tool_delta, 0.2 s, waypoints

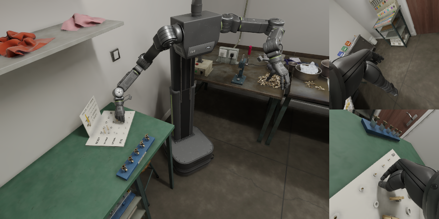R -342 855 935, 0 100 0, 10 0 -100, 0, tips 13 32 104, 13 48 105, 5 37 60, -8 34 53, -18 33 48. L 578 564 862, 0 100 0, -44 0 90, 81, tips 13 10 103, 18 -89 104, 3 -90 105, -11 -90 102, -24 -88 86. Base. Camera 880, -4 64 77, 100 6 0

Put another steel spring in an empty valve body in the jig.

R501501489t500501500i500500500m500500500r500500500l500500500 L500500500 B500500500
